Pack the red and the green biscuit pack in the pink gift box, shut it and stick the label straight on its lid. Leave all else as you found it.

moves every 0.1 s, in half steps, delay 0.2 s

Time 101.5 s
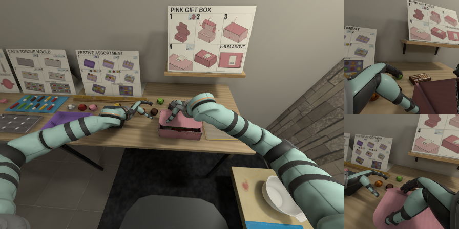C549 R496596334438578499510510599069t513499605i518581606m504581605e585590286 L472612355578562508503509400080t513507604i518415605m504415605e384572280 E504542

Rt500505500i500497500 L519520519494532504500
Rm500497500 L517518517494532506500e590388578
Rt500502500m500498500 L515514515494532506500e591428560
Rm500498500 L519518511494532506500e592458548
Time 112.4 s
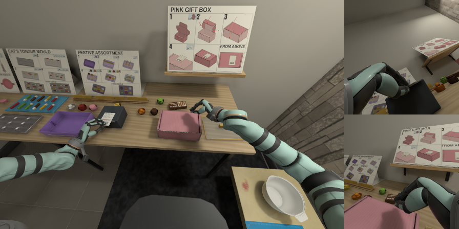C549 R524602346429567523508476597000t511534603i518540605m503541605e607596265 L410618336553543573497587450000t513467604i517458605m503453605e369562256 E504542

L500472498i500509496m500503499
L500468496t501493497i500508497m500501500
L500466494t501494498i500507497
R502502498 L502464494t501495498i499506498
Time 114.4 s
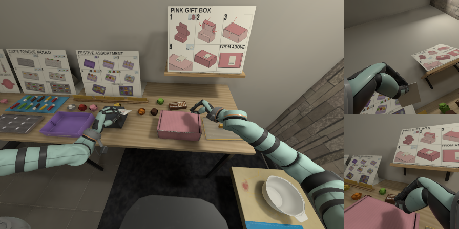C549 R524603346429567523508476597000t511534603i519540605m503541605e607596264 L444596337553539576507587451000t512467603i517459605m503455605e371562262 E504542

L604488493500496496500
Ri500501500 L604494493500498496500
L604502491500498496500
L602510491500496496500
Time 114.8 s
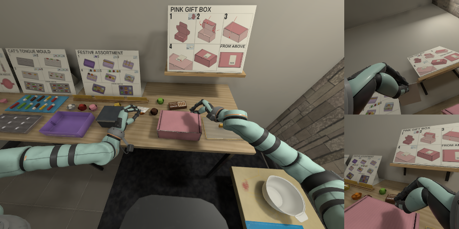C549 R524602346429567523508476597000t511534603i519540605m503541605e607595264 L467593337552536578512587451000t512467603i518459605m503455605e382578273 E504542

L602514493500496496500
L598520493e592558530
L594524493498498498500e589546524
L580524494
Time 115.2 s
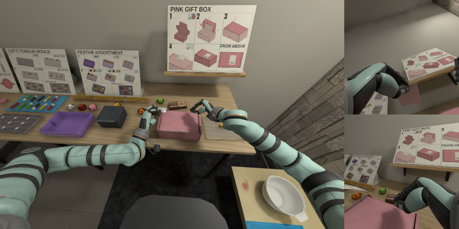C549 R524602346429567523508476597000t511534603i519540605m503541605e607595264 L490596337551535579516586452000t512467603i518459605m503455605e401595281 E504542

L564524497500500498500t501492497i499507497
L540528496500500498500t500497499i500502499m500501500
L516532495t500501500i500499500m500499500
L502532492t500501500i500498500m500498500
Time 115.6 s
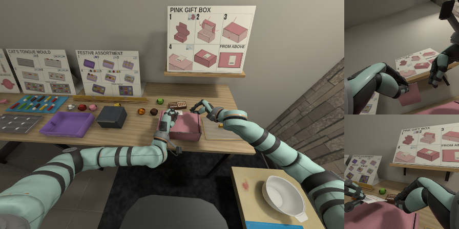C549 R523603346429566523508476597000t511534603i519540605m503541605e607596264 L506601337550535579518586451000t513467604i518459605m503455605e415603283 E504542

L497530488t500502500i500498500m500497500
L497530484t500503500i500497500m500497500
L497528482t500507500i500493500m500494500
L497516488t500509500i500491500m500494500
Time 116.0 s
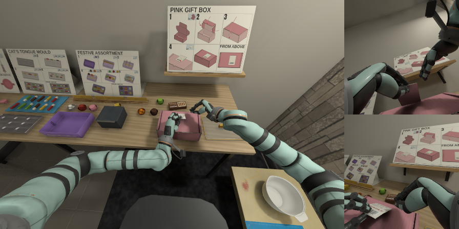C549 R524602346429566523508476597000t511534603i519540605m503541605e607596264 L507608336550535579518585451001t512468604i518457605m503453605e416605280 E504542

Ri500502500 Lt501509501i500492501
Lt501507501
hold
Li499499500
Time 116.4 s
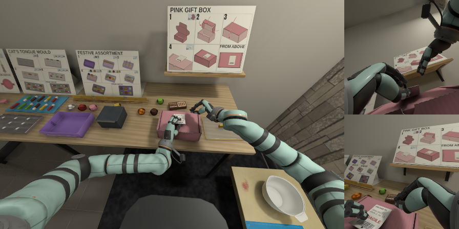C549 R524602346429566523508476597000t511534603i518540605m503541605e607596264 L507611334550535579518585451017t513477604i518448605m503447605e416606279 E504542

hold
Rt500501499 L498500498
Lt500499500
hold
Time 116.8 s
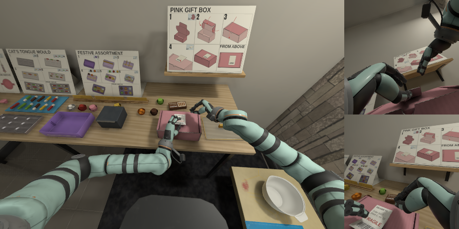C549 R524602346429566523508476597000t511534603i518540605m503541605e607596264 L507611334550535579518585451021t513480605i518447605m503446605e416606279 E504542

L498502498t499498500
Lt499498500
Lt499497500
hold
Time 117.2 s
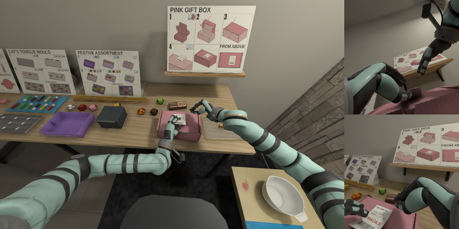C549 R524602346429566523508476597000t511533603i518540605m503541605e607596264 L507611334550535579518585451020t513479605i517447605m503446605e416606279 E504542

hold
hold
Rt501502500 Lt499499500
R484504499 L496500500500502500500
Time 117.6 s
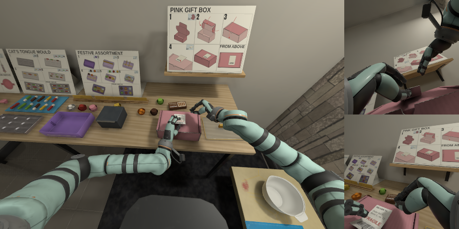C549 R524602346429566523508476597000t511533603i518540605m503541605e607596264 L507611334550535579518585451018t513477605i517447605m503446605e416606279 E504542

R460508500 L490500500500506500500
R448512501500502500500 L488504499500508500500
R448518501 L492510496t499499499
R456524500 L498510496
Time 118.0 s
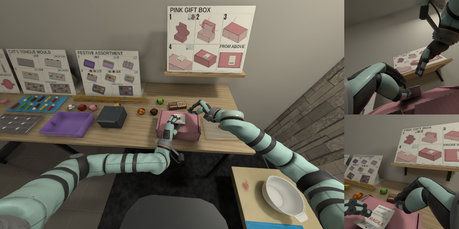C549 R518604346429566523509476597000t511534603i518540605m503541605e601600266 L506610334553535578516585450017t513477605i517447605m503446605e413604280 E504542

R468528498502502500500 Lt499500499
R478530497
R488532499e488510499
R492530500
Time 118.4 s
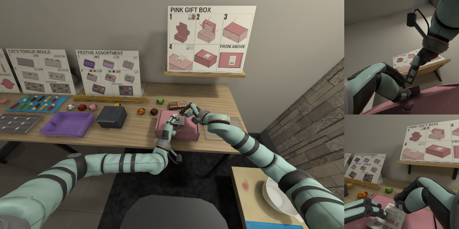C549 R510609346429566524510476596000t511534603i518540605m503541605e593605266 L506612334553535577516585450017t512476604i517447605m503446605e413605280 E504542

R494528500 Lt500501501
R494524502
R494526504
R492528506
